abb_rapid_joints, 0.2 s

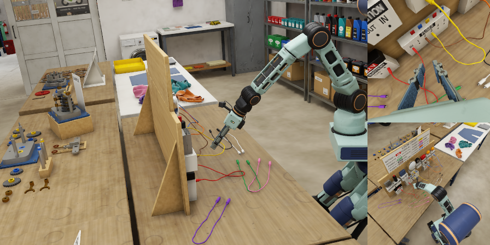R joints -37 27 -23 112 -21 9 43, 623 134 140, 60 -3 -80, -6 -100 -1, 28. Torso joints 294. Base. Camera 365 1752 855, 22 -91 -34, -97 -20 -10
MoveAbsJ [-37.2,27.2,-22.7,111.8,-21.0,8.9,43.4], vmax, fine, tool0;
g_MoveTo 27.7;
Set_torso [293.8];
Set_base [0.0,0.0,0.0];

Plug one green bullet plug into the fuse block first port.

MoveAbsJ [-50.4,28.4,-34.7,113.3,-23.2,13.2,57.5], vmax, fine, tool0;
